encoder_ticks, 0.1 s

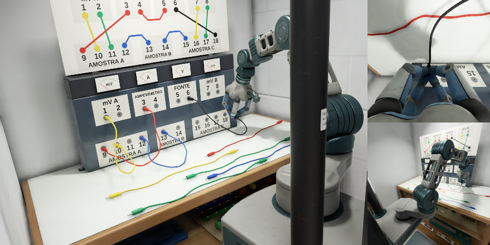R joints 73 -57 25 89 -9 40 -54, 627 -274 93, 44 -1 -90, 65 70 31, 2, tips 0 -12 157, 13 0 157, 0 8 156, -11 0 156. Torso joints 581. Base. Camera -341 549 441, 83 -49 -28, -53 -84 -10
2883,1405,2338,3063,1951,2499,1435,2,0,-12,157,13,0,157,0,8,156,-11,0,156,581,0,0,2048

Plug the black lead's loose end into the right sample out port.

2882,1406,2339,3061,1951,2499,1435,0,0,-1,151,-4,0,148,0,-4,148,3,0,148,581,0,0,2048
